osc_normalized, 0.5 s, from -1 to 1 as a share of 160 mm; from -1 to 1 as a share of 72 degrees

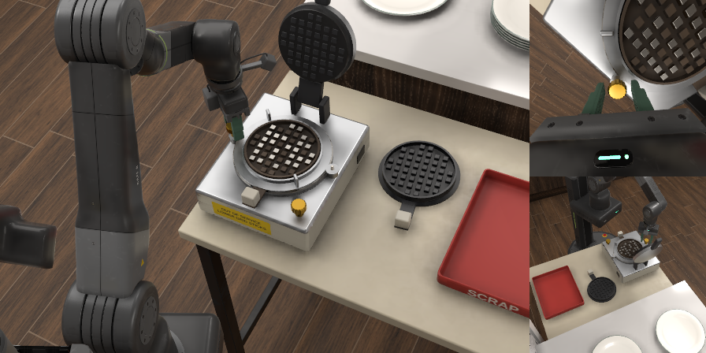R 550 -132 887, 0 0 -100, -90 -43 0, 42. Base. Camera -493 -367 2047, 61 11 -78, 6 -99 -9

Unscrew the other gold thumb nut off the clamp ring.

[-0.001, -0.001, 0.001, 0.001, 0.000, -0.826, 0.24, 0.000, 0.000, 0.000]
